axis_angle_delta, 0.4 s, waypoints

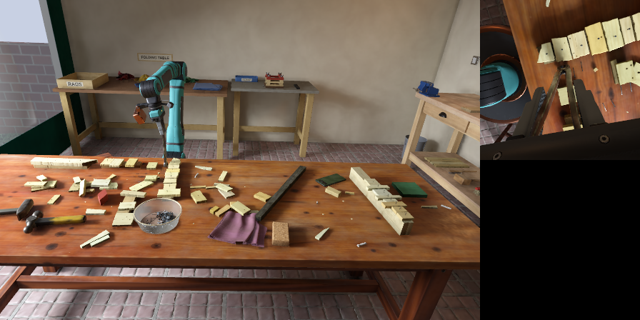R 394 21 980, 0 20 -98, 100 0 0, 35. Base. Camera 1882 379 1543, -90 3 -44, 2 100 4

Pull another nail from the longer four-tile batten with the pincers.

position: 0.0 0.2 -0.6; rotation: 0.22 -0.97 0.01 13.1; gripper: 10.2
base: 0.0 0.0 0.0
